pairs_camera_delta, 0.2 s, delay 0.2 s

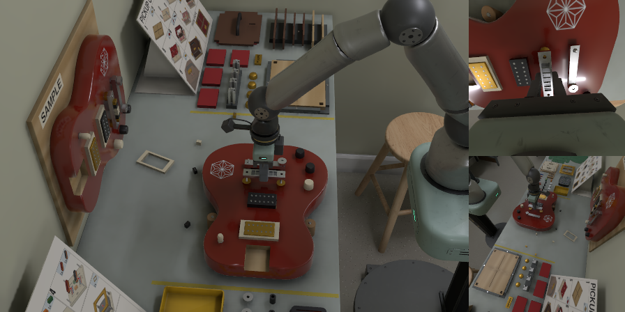R 74 41 1529, 3 71 71, 10 -71 70, 21. Base. Camera 1207, -2 -71 -70

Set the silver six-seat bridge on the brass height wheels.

position x=-1 y=+7 z=+7 rotation rx=+0.0 ry=-0.1 rz=-0.1 grip=-21 | base forward=+0 left=+0 turn_left=+0.0
